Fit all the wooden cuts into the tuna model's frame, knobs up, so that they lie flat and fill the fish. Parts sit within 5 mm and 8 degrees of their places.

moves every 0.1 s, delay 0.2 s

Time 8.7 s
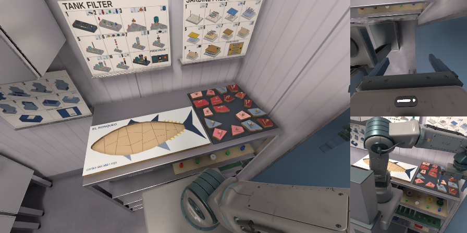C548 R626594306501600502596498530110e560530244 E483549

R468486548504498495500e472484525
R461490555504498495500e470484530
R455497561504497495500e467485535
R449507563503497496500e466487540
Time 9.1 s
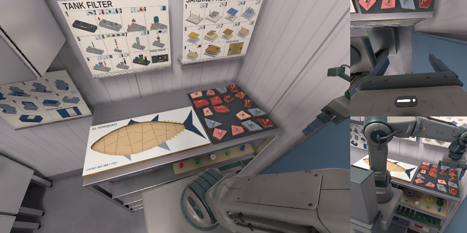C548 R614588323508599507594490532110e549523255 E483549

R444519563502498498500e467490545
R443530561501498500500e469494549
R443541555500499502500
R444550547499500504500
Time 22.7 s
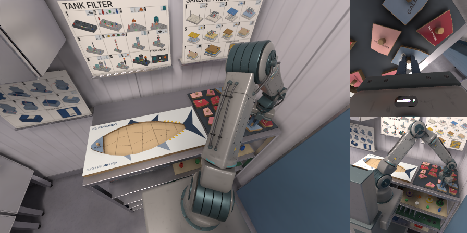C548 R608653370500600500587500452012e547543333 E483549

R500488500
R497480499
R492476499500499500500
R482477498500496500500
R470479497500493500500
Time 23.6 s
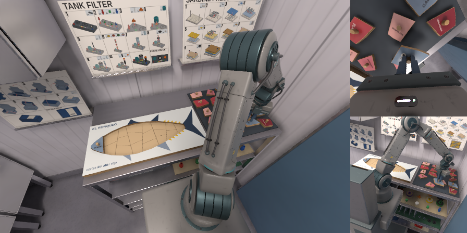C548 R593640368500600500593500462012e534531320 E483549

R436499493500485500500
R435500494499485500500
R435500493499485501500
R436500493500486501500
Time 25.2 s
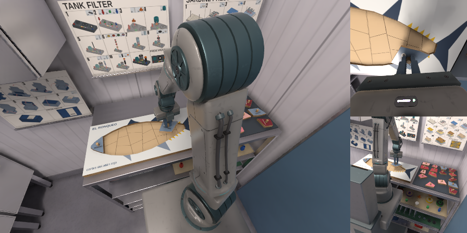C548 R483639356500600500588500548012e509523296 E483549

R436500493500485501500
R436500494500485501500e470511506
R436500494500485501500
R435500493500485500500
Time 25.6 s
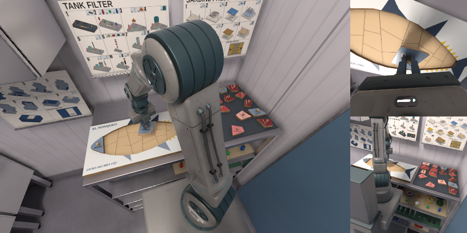C548 R456639353500600499575500566012e497527299 E483549

R440501494501486500500
R447503495500488501500
R456507496500490501500
R466511497500492500500
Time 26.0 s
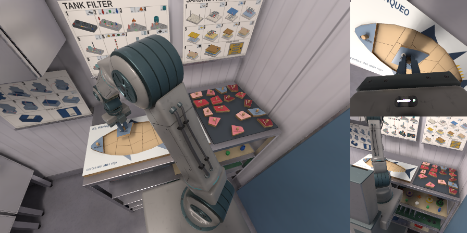C548 R429639350501600500560500580012e484533303 E483549

R475513497500494500500
R484513498500496501500
R492510500
R497504500
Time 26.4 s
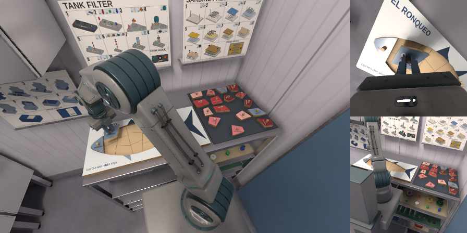C548 R416644349501600499551500586012e476539306 E483549

hold
hold
hold
R500504500
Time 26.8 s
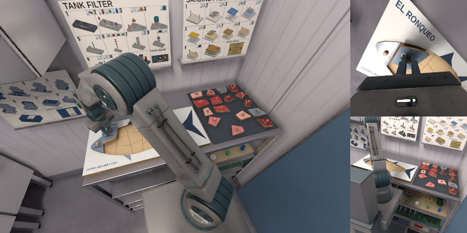C548 R414646348500600499550501587012e475540306 E483549

R499508500
R499510500
R499509500
R499508501
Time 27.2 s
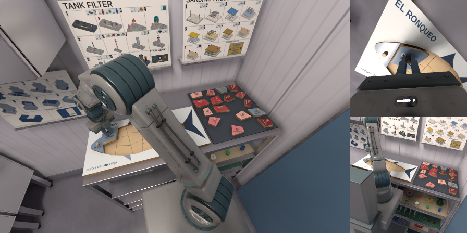C548 R414649348500600499550501587012e474541307 E483549

R498507501
R498505501
R499503500
R500501500
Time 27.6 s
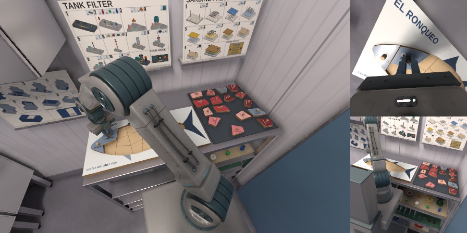C548 R413652349500600499550501587012e473543308 E483549

hold
R501500500
hold
R500500500500500500521
R500500500
hold
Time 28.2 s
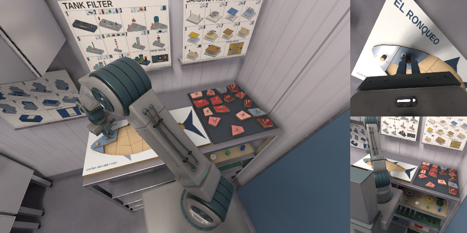C548 R413652349500600499550501587012e472543308 E483549

hold
R500498500
R500491500
R501484501
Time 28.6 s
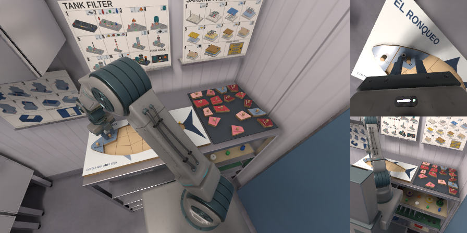C548 R413652349500600499550501587033e473543308 E483549

R506481504
R514483508501501500500
R525487514501503501500
R535491520501504502500
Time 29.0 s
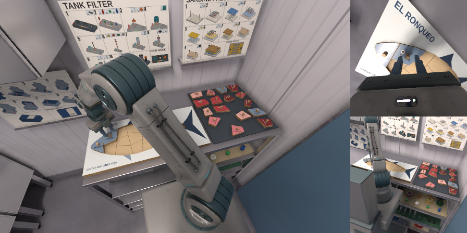C548 R416645350500600500550500586033e477539306 E483549

R546495527501505503500
R553499532502506503500
R557500534502506503500
R557500534502506503500
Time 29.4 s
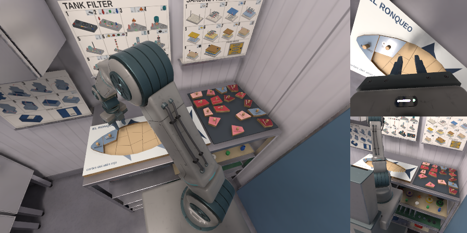C548 R434643361496600502557500582033e487534308 E483549

R557500534502506502500
R557500534502506502500
R557500533502506503500e520496508
R557500534503507503500e520498509
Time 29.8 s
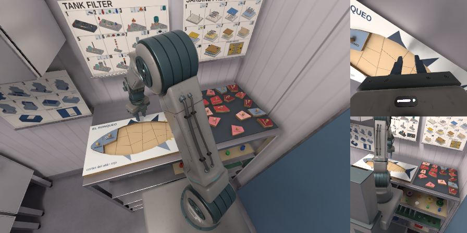C548 R458643376492600506564501577033e498531312 E483549

R557500534503507502500
R557500534503506502500
R557499534503506502500
R557499534503506502500
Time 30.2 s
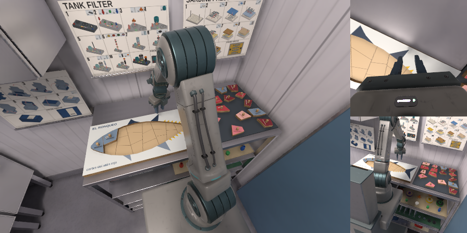C548 R482643391489599511571500571033e507531317 E483549

R557500534503506502500
R557500534503506502500
R557500534503507503500
R557500534503507502500
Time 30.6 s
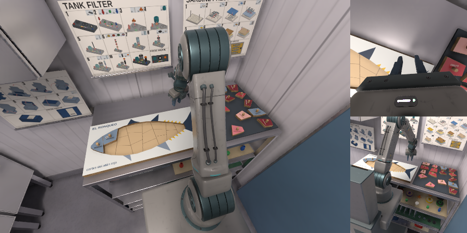C548 R507643405487598516577500564033e517534325 E483549

R558500534503506502500
R557499534503506502500
R558499535504506502500
R557500535504506502500e524521522
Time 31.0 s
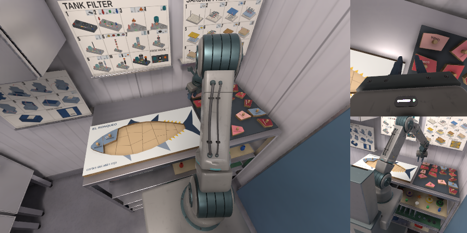C548 R531643420485597521582501557033e528540334 E483549

R557500534504507502500
R557500534503507501500
R558500534503506501500
R556500534504506501500
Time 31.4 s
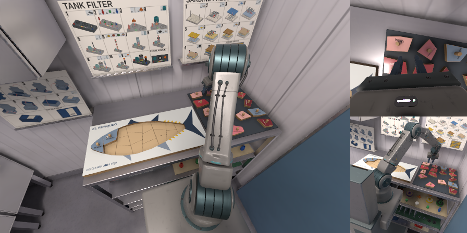C548 R556642435485595527587500549033e539550343 E483549

R550500530504506501500
R542500525503505501500
R532502520503504501500
R524503515
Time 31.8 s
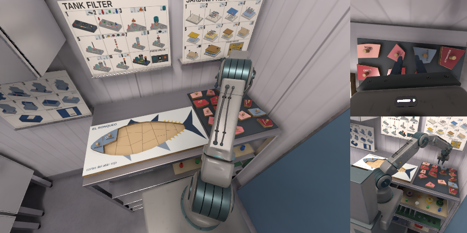C548 R577642448485594532591500542033e551565351 E483549

R515504509501502500500
R509504505501501500500
R503502503
R501501501
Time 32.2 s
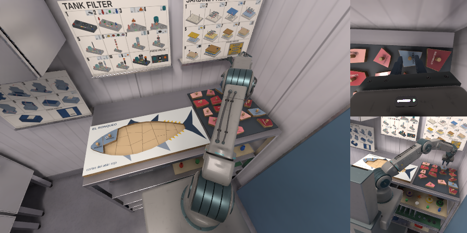C548 R585644452485593534592500539033e556573354 E483549

hold
hold
R499509500
R498518500
R498520500
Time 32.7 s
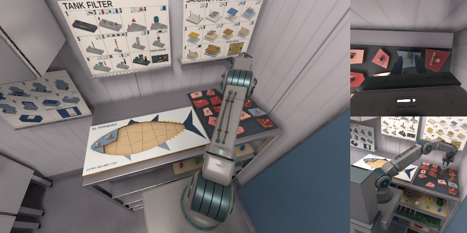C548 R585645453485593534592500539033e556573354 E483549

R499514500
R500508500
R500504500500500500467
hold
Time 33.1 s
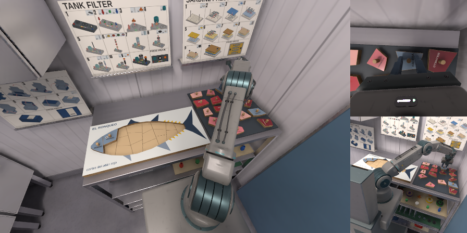C548 R584652453485593534592500539033e557575355 E483549

hold
hold
R500499500
R500492500
R499483499500501500500
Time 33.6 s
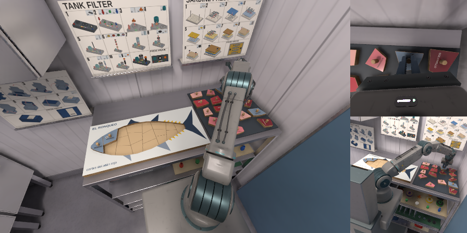C548 R584652453485593534592500539011e557576355 E483549

R496477496500502500500
R490476492500503500500
R479478486500505500500
R468481479500508500500
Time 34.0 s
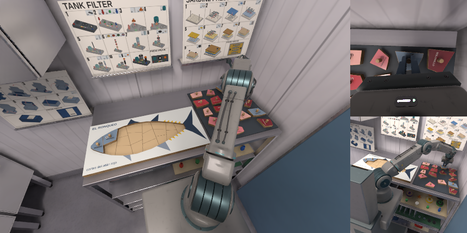C548 R583645452486593535593500537011e554569353 E483549

R457487470500512500500
R450492464499515500500e455453472
R446496461499516500500e452459471
R445499461499516500500
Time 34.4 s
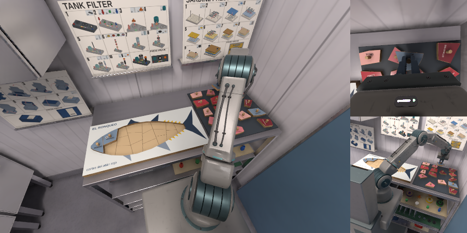C548 R568639441491592537597500524011e540549342 E483549

R445500461499515500500
R445500461499515500500
R445500461499516500500
R446500461500516500500
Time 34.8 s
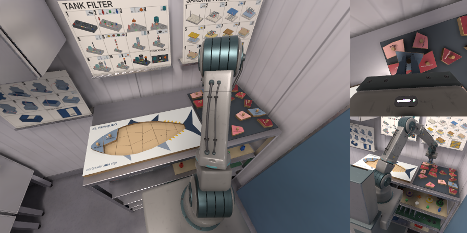C548 R545638425500593538600500501011e521537329 E483549

R446500461500516500500
R445500461499516500500
R445501461499516500500
R445500461500516500500e454500464
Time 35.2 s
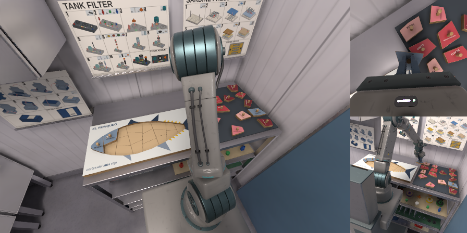C548 R522638408508593537597500477011e504531315 E483549

R445500461500516499500
R444500460500516499500
R445500461500516500500
R445500460499516500500
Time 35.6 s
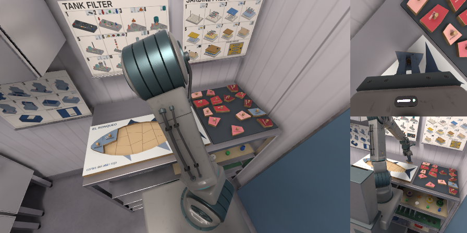C548 R499638391517593534589500455011e485531298 E483549

R444500460499515500500
R444500461500515500500
R445500461500516500500
R445500460500516500500
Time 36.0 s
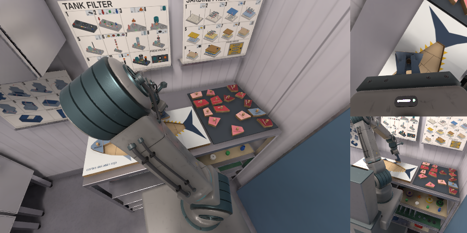C548 R476638374524593529577500436011e471536282 E483549

R445501460500516500500
R445501460500516500500
R445500460500516501500e478523475
R446500461500515501500
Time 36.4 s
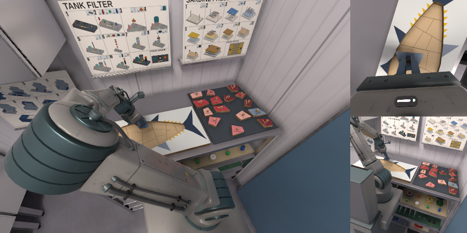C548 R452638357530592523560500420011e461544269 E483549

R451503464499514500500
R457506469499512500500
R466510477500510500500
R474512482500508501500
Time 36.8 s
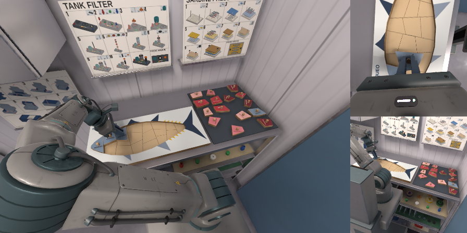C548 R430639340535593516541500409011e453554261 E483549

R483513488500505501500
R490512493499503501500
R496508497
hold
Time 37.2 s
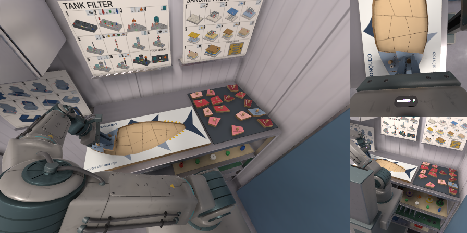C548 R420644333536593512532500405011e449559260 E483549

R500500500
hold
hold
R502500501
R504501502500499500500
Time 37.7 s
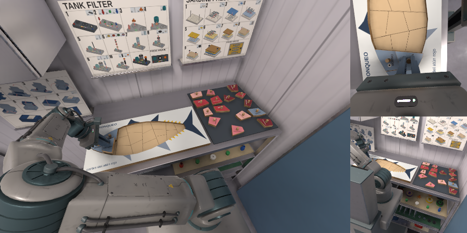C548 R420645333535593511531500405011e449560260 E483549

R504504501
R502507500
R500509500
R500510500
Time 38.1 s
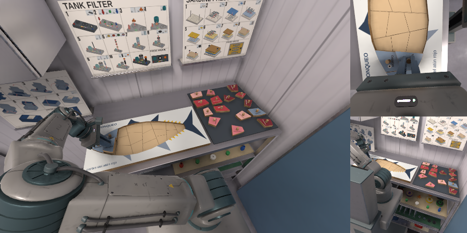C548 R421646333535593511532500405011e448560260 E483549

R498509500
R496507499
R497505499
R499503499
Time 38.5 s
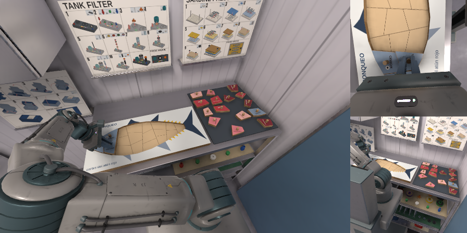C548 R420650333535593512532500405011e447562261 E483549

hold
hold
R500500500
hold
R500500500500500500522
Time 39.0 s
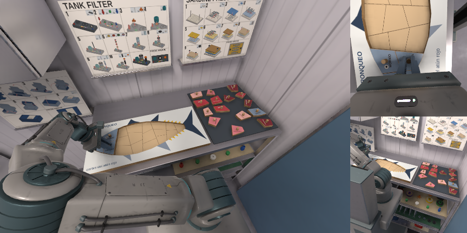C548 R420652333535593512532500405011e447562261 E483549

hold
hold
hold
R501499500
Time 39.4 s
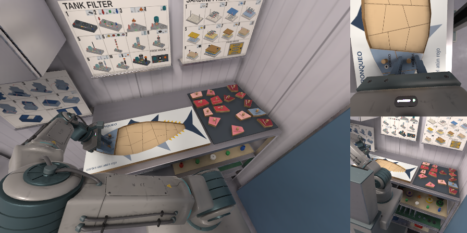C548 R419652333535593512532500405033e447562261 E483549

R501492500
R501484501
R506481503500499500500
R514484507500497501500e509488498
R526489513499495502500
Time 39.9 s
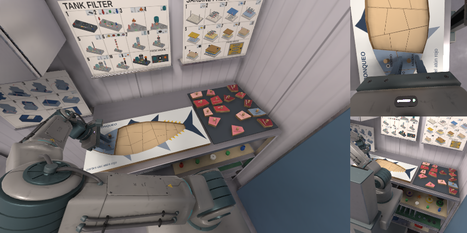C548 R421646333535593512532500405033e449559260 E483549

R537492519499493503500
R549496525499490504500
R557499528498489504500
R560500530497488504500
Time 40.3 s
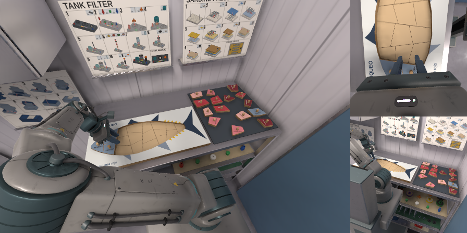C548 R435643341530595514542500409033e456550263 E483549

R560500530497488504500
R560500529498488504500
R560500529498488504500e531478532
R560500530497488504500e531481534
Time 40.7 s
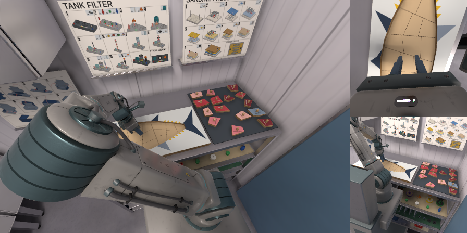C548 R461643354521597515557500418033e469537275 E483549

R560500530496488504500
R560500529496488504500
R560500529497488503500
R561500528497488503500
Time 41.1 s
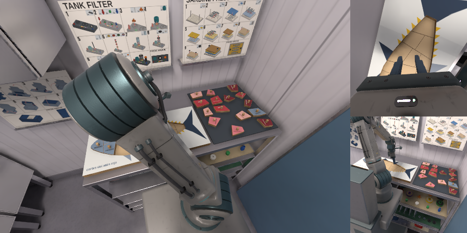C548 R486643366512598513571500430033e483530290 E483549

R560500529496488503500
R561499529496488503500
R561499529496488503500
R561500529496488503500e522511539
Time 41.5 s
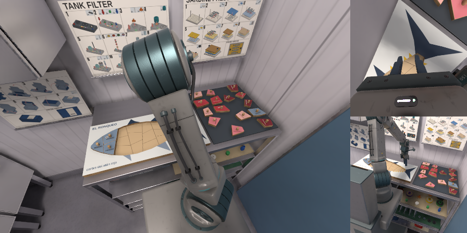C548 R512643379506599509582500443033e496530306 E483549

R560500528496488502500e521514540
R553500525496489501500
R546500521497491501500
R535503516498493501500
